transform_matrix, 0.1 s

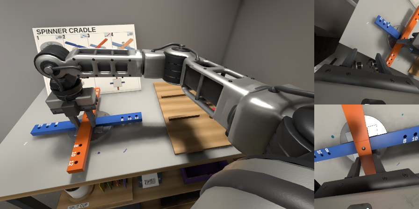R 487 -78 59, 1 0 -100, -50 -87 -1, 35. L 467 148 163, 24 -24 -94, -23 -95 19, 56. Base. Head -40 40. Camera 105 -55 399, 58 -49 -65, -65 -76 0
right matrix: 0.868 -0.496 0.011 0.487 -0.496 -0.868 0.000 -0.078 0.009 -0.005 -1.000 0.059; gripper: 0.035
left matrix: 0.945 -0.229 0.236 0.467 -0.171 -0.955 -0.243 0.148 0.280 0.189 -0.941 0.163; gripper: 0.056
base: 0.000 0.000 0.000
head: -0.704 0.701

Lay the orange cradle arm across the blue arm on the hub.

right matrix: 0.868 -0.496 0.012 0.487 -0.496 -0.868 -0.001 -0.078 0.011 -0.005 -1.000 0.056; gripper: 0.025
left matrix: 0.945 -0.229 0.236 0.467 -0.170 -0.955 -0.243 0.148 0.281 0.189 -0.941 0.163
head: -0.701 0.701
